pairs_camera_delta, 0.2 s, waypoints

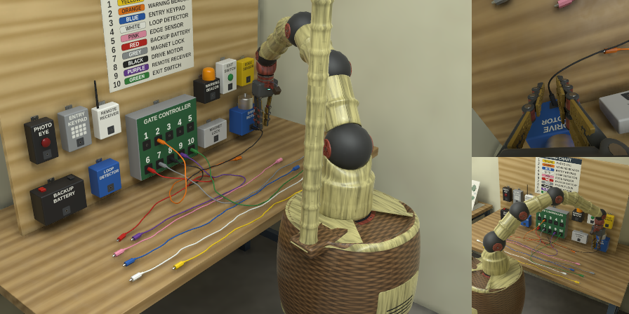R 106 -139 2303, -4 87 49, -83 25 -50, 23. Base. Camera 1733, 0 -90 -43

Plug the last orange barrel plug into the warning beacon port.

position x=-5 y=+1 z=-19 rotation rx=-0.1 ry=+8.1 rz=+3.9 | base forward=+0 left=+0 turn_left=+0.0
